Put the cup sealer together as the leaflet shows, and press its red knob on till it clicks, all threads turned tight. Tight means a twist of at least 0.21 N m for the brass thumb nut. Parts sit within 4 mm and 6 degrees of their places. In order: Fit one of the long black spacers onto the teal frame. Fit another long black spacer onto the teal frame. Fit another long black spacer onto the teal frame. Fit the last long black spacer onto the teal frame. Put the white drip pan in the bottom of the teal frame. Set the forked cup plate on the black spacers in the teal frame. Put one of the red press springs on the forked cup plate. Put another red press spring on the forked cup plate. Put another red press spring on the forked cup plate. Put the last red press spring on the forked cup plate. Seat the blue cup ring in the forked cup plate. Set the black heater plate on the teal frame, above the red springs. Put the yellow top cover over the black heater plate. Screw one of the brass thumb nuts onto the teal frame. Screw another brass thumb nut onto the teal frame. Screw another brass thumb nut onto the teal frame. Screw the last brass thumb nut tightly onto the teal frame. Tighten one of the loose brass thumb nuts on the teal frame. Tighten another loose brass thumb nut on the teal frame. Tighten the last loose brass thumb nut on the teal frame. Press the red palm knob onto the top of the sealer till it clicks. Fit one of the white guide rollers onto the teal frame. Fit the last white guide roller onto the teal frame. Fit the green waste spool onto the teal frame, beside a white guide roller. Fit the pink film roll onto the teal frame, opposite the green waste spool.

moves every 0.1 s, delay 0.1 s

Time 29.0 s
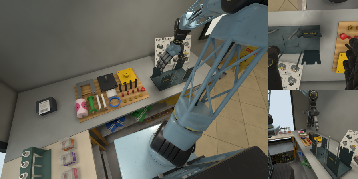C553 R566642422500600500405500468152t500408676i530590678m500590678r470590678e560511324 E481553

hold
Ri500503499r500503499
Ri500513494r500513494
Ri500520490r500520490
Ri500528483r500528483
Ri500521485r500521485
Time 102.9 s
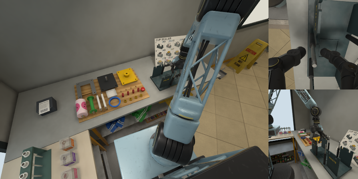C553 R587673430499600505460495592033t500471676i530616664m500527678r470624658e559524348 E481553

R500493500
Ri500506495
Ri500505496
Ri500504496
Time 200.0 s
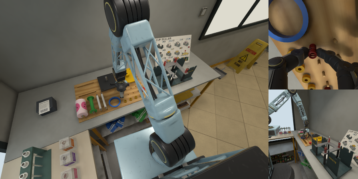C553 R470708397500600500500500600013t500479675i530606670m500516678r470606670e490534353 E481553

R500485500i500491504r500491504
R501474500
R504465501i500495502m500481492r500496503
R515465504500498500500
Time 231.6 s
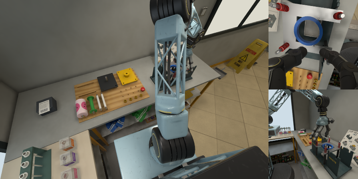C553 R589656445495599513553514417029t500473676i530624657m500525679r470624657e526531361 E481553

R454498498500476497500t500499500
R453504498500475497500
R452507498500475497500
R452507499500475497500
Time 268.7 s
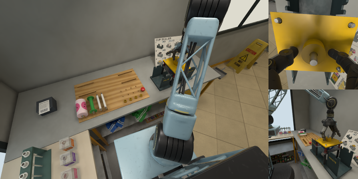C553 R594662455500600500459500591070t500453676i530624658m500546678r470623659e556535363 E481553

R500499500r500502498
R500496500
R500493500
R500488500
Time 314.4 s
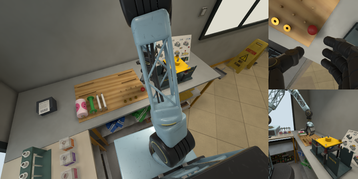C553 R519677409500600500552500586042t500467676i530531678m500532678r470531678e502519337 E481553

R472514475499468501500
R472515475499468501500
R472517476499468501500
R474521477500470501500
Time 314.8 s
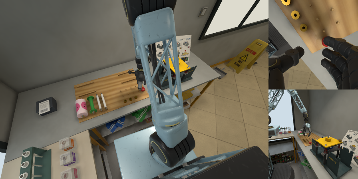C553 R507683399500600500507500600042t500467676i530531678m500532678r470531678e503518336 E481553

R480529482500477501500
R486536487500484500500
R492537493500492500500
R497533497500497501500
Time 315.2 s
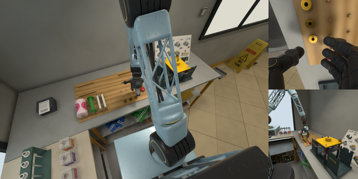C553 R500697393501600500482500598042t500467676i530531678m500532678r470531678e501524344 E481553

R500523500
R501514500
R500506500
hold
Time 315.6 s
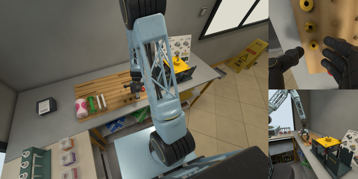C553 R500704393500600500482500598042t500467676i530531678m500532678r470531678e502528351 E481553

hold
hold
R499504500
R499510500
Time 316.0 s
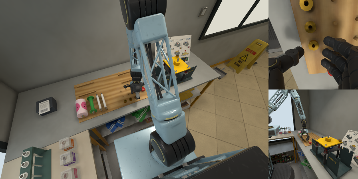C553 R500705393499600500482500598042t500467676i530531678m500532678r470531678e502528351 E481553

R499516500
R499519500
R499516501
R500510500
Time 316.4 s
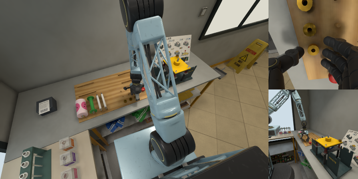C553 R500711393500600500482500598042t500467676i530531678m500532678r470531678e501533357 E481553

R500504500500500500500
hold
hold
Rt500501500i500498500m500499500r500498500
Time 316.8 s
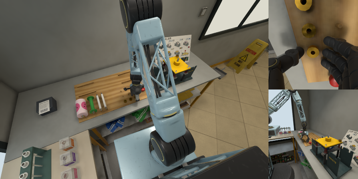C553 R500713393500600500482500598042t500467676i530531678m500532678r470531678e501534358 E481553

Rt500505500i500495500m500495500r500495500
Rt500508500i500492500m500492500r500491500
Rt500510500i500494500m500489500r500490500
Rt500504500i500495500m500495500r500495500
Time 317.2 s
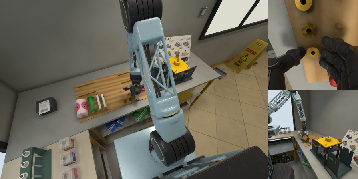C553 R500713393500600500482500598028t500473676i530525678m500524678r470524678e501534358 E481553

Rt500504500i500495500m500495500r500496500
Rt500503499i500499499m500498499r500499499
Rt500507498i500498499m500496499r500497499
Rt500511496i500497498m500494498r500496498
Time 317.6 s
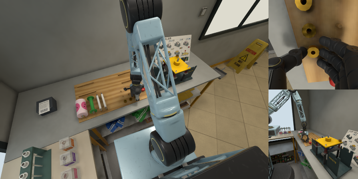C553 R500712393500600500482500598025t500475676i530521677m500523678r470520677e501534358 E481553

hold
Ri500496499m500491497r500496499
hold
Rt500507498m500489497
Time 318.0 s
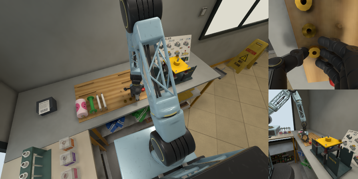C553 R500712393500600500482500598023t500478674i530517676m500525679r470515676e501534358 E481553

R500499500
R500494500
R500487500
R500473500
R502461501500498500500
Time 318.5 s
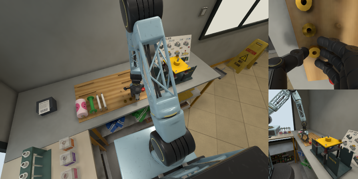C553 R500709393500600500482500598023t500478675i530517676m500525679r470515676e501530353 E481553

R508455504500493500500e505473465
R515458507500487500500e512476470
R523466511499480500500e522482482
R530475514499474500500i500499500m500488496e529488492
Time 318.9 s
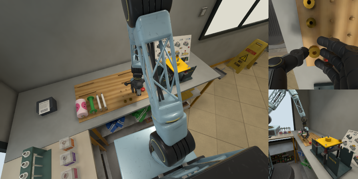C553 R504692395499600500469499595023t500478675i530517676m500525679r470515676e507520341 E481553

R533480516499471500500e532492497
R533482516500470500500
R533482516500470500500
R534483516500470500500
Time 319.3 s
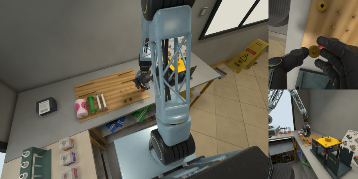C553 R517683401499600500433500574023t500478675i530516676m500525679r470515676e520517340 E481553

R534483516499470500500
R533482516499470500500
R533483515500470501500
R533483516500470501500
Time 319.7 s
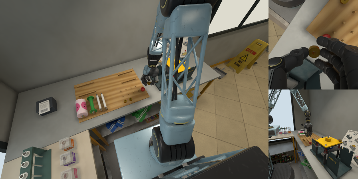C553 R531676408500600499408500539023t500478675i530516676m500525679r470515676e532515339 E481553

R534482516500470501500
R533482516500470500500
R533483515500470500500
R533483515500470501500
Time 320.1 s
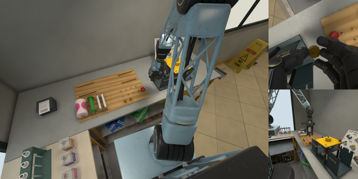C553 R545669414499600498400499497023t500478675i530516676m500525679r470515676e541515338 E481553

R534482516500470501500
R534482516500470501500
R533483516500470500500e517502501
R533483516500470501500e516503501
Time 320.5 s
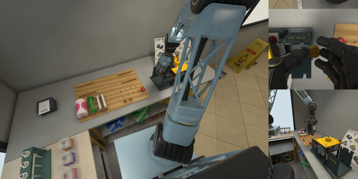C553 R559661421499600498411498455023t500478675i530516676m500525679r470515676e550515337 E481553

R533483516500470501500e518504501
R533483515500471501500
R532483515500472500500
R529485514501474501500
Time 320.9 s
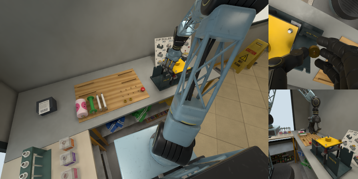C553 R572654427499600497437497423023t500478675i530516676m500525679r470515676e558517338 E481553

R524490511501478501500
R520497508500482500500t500507498m500487496r500499500e519506503
R512508506500488500500e521508505
R507517504500494500500e521510506
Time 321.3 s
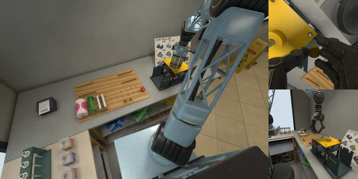C553 R582651431499600497463497407023t500478675i530516676m500525679r470515676e566520339 E481553

R503517501e517508505
R500511501e511505502
R499505499501500500500
hold
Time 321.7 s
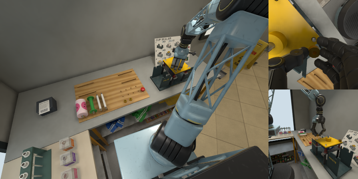C553 R583657432499600497466497406023t500478675i530516676m500525679r470514676e571523340 E481553

R500500500
hold
R500500500
hold
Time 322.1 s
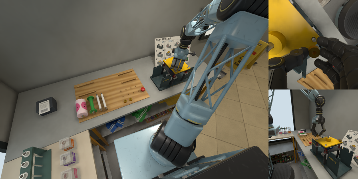C553 R583658432499600497466497406023t500478675i530516676m500525679r470514676e571523340 E481553

R503500498
R509503497499500501500e515504498
R512505496e521506497
R511507497e520507498
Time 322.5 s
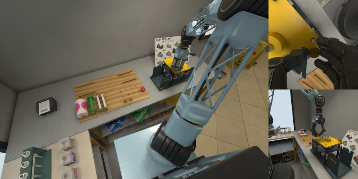C553 R586658431498600497466496406023t500478675i530516676m500525679r470514676e576524339 E481553

R505506498500500501500
hold
hold
hold
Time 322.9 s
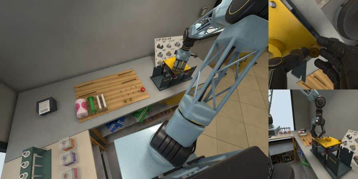C553 R587660431497600497466496406023t500478675i530516676m500525679r470514676e579525339 E481553

hold
R500502499
R500503499
R500504500
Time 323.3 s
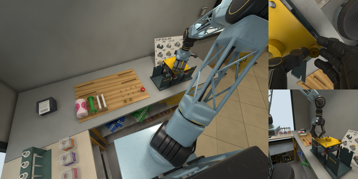C553 R587661430497600497466496406023t500478675i530516676m500525679r470514676e579525339 E481553

R500504500t500507498m500486495e507504500
R500504500e510505499
R500504500e510504499
R500504500
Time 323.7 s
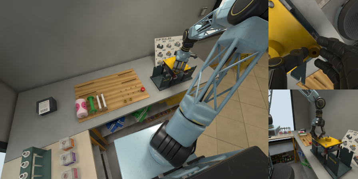C553 R587663431497600497466496406023t500478675i530516676m500524678r470514676e582527339 E481553

R499504500
R500503500
R500500500
hold
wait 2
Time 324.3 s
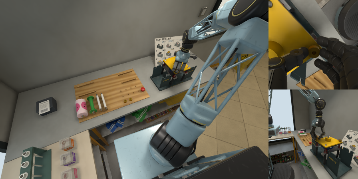C553 R587664430497600497466496406023t500478675i530516676m500524678r470514676e583527340 E481553

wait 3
R499500499502500499500
R499500498503502497500
R499500497502511497500
R499501498501523499500
R500501499500536500500
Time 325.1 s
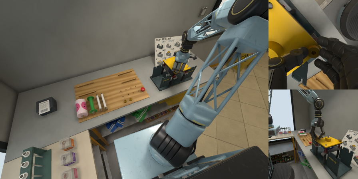C553 R587664430500600500457500410023t500477676i530516676m500523678r470514676e579525339 E481553

R500500499500545500500
R499500499500549499500
R499500499500550499500
R500500499499549500500
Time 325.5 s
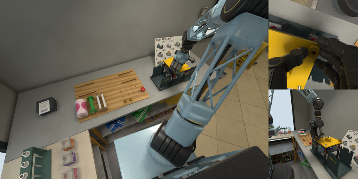C553 R587664430500600500412500453023t500477676i530516676m500523678r470514676e571523341 E481553

R500500500499549500500
R500500500500550500500
R500500500500550499500
R500500500500549499500
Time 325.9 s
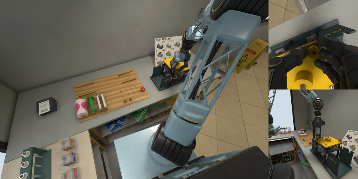C553 R587664430500600500402500522023t500477676i530516676m500523678r470514676e564522343 E481553

R500500500500549500500
R500500500500549500500
R500500500500549499500
R500500500500549499500
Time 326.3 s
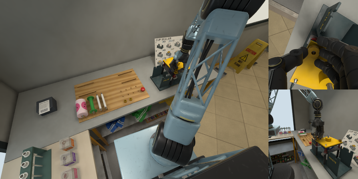C553 R587664430500600500440500580023t500477676i530516676m500523678r470514676e557522346 E481553

R500500500500549499500
R501500500500549500500
R501500500500550500500
R501500500500550500500
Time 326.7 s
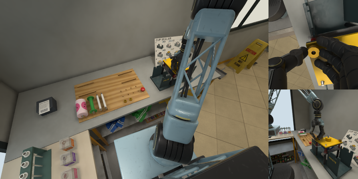C553 R587664430500600500505500600023t500477676i530516676m500523678r470514676e550522348 E481553

R500500500500549499500
R500500500500549499500
R500500500500549499500m500489496
R501500500500549500500
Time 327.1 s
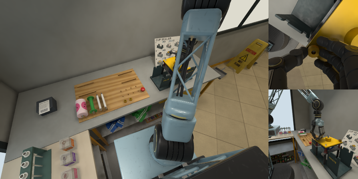C553 R587664430500600500569500572023t500477676i530516676m500523678r470514676e543523351 E481553

R501500500500549500500
R501500500500550499500
R501500500500550499500
R501500500500549499500
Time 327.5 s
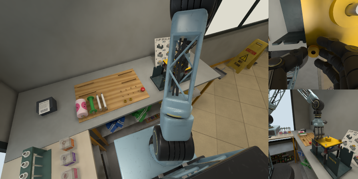C553 R587664430500600500600500510023t500476676i530516676m500522677r470514676e535525354 E481553

R501500499500549499500
R501499499500549499500
R501499499500550499500t500510497m500490497
R502500499500551500500
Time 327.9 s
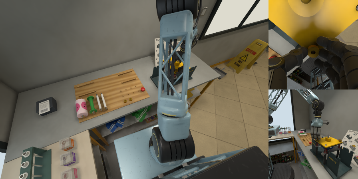C553 R587664430500600500582500443023t500476676i530516676m500522677r470514676e527528357 E481553

R502500499500551500500
R502499499500550499500
R501500499499550499500
R501500499500550499500
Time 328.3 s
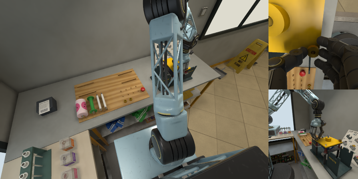C553 R587664430500600500524500403023t500476676i530516676m500522678r470514676e518533362 E481553

R502500499500549499500
R502499498500544500500
R502500498500536500500m500490497
R501500498500527500500t500505499m500495499
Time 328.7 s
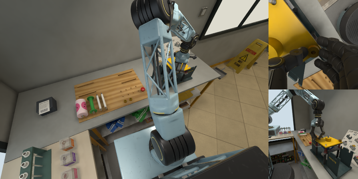C553 R587664430500600500459500409023t500477676i530516676m500523678r470514676e510538365 E481553

R501499498499520500500t500499500m500499500
R501500498499512500500i500501500m500500499r500501500
Rt500499499m500500499
Rt500499500i500502500m500501500r500502500
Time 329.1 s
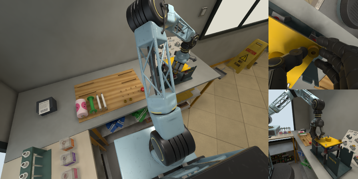C553 R587664430500600500438500422025t500475676i530516676m500524678r470514676e507540367 E481553

R500500500t500498500i500503500m500502500r500503500
Rt500495500i500507500m500505500r500507500
Rt500493499i500509501m500506500r500511501
Rt500496500i500508502r500510502
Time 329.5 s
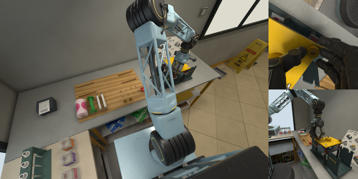C553 R587664430500600500438500421034t500470676i530522676m500528678r470521676e508540367 E481553

Ri500506502m500501501r500507502
R500500500500497500500r500504501
R500500500500488500500m500499500
R500500500500476500500i500501500
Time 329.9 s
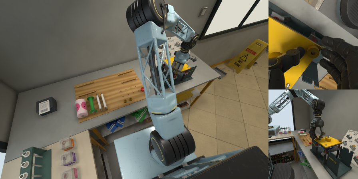C553 R587664430500600500444500417037t500468676i530528678m500529679r470528678e508540366 E481553

R500500499500463500500i500501500
R500500499500455501500
R500499500500452501500
R500499501500451500500
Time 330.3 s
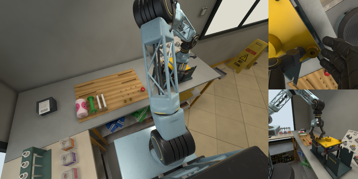C553 R587664430500600500499500400037t500468676i530529678m500529678r470529678e516534363 E481553

R500500500500451500500
R500500500500451501500
R500500500500451501500
R500500500500450501500
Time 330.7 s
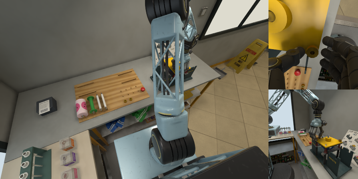C553 R587664430500600500564500424037t500469676i530529678m500529678r470529678e525529359 E481553

R499500499500450500500
R500499500500451500500
R500499500500451501500
R500500500500451501500
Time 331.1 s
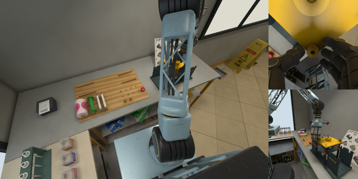C553 R587664430500600500599500484037t500469676i530529678m500529678r470529678e533526355 E481553

R501500499500451501500
R500500500500451501500
R500499500500451500500
R500500500500451500500
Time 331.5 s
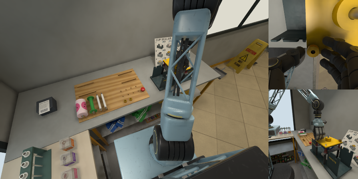C553 R587664430500600500585500552037t500469676i530529678m500529678r470529678e541524352 E481553

R500500500500451501500
R500500500500451501500
R500500500500451501500
R500500500500451500500
